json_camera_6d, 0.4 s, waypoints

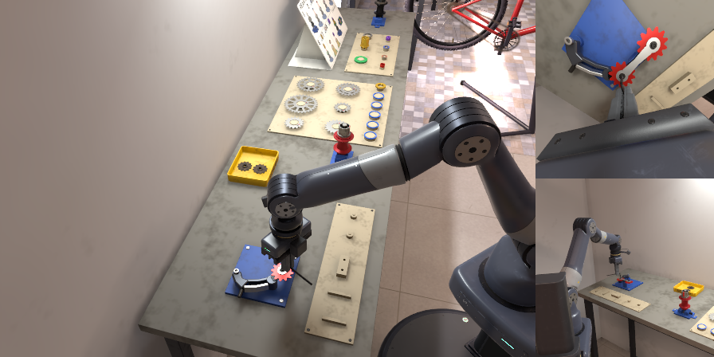R 46 197 1007, 5 73 68, 71 -51 49, 3. Base. Camera 929, -4 -74 -67
{"arm": {"position": [0.046, 0.197, 1.007], "rotation": [-0.702, -0.457, 0.546, 0.710, -0.506, 0.490], "gripper": 0.003}, "base": [0.000, 0.000, 0.000]}

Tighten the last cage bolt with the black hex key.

{"arm": {"position": [0.041, 0.201, 1.006], "rotation": [-0.453, -0.588, 0.670, 0.890, -0.343, 0.301], "gripper": 0.000}, "base": [0.000, 0.000, 0.000]}
